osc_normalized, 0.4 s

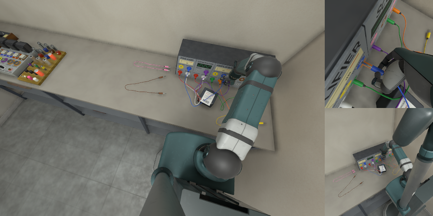R 698 -113 951, 28 55 -78, -8 -80 -59, 2, tips 18 35 105, 18 58 108, 6 45 62. Base. Camera -2 189 1756, 40 11 -91, 26 -96 0

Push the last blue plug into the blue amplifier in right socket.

[0.023, 0.000, 0.003, 0.000, 0.000, 0.000, 1.00, 0.000, 0.000, 0.000, 0.000, 0.000, 0.000, 0.000, 0.000, 0.000, 0.000, 0.000, 0.000]
